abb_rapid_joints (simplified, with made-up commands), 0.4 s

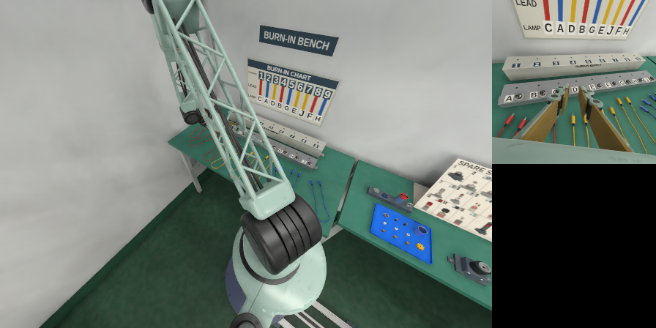R joints 24 51 116 -85 51 -17, 566 -532 965, -25 -74 -62, -95 32 1, 26. Torso joints 224. Base. Camera 23 147 1648, 36 -52 -78, -82 -57 0
MoveAbsJ [24.4,51.2,116.0,-85.2,51.3,-17.2], v10, fine, tool0;
g_MoveTo 25.5;
Set_torso [223.9];
Set_base [0.0,0.0,0.0];

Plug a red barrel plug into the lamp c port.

MoveAbsJ [19.1,59.2,114.9,-100.6,59.3,-6.6], v300, fine, tool0;
Set_base [-0.2,0.0,0.0];
